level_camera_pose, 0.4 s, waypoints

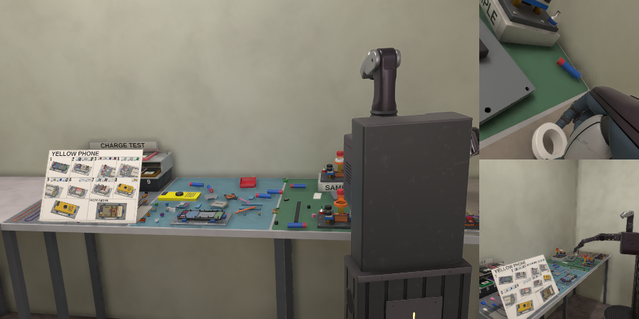R 643 631 1812, 0 100 0, -26 0 96, 25, tips 13 13 105, 12 64 106, 5 37 57, -8 34 51, -18 34 46. Base. Camera 669, -1 26 97, 100 5 0
R661658703500600500474500596025t500500500i500500500m500500500r500500500l500500500 B500500500

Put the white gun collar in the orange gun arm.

R646648686500600500469500595022t500502500i500498500m500500502r500500502l500499503
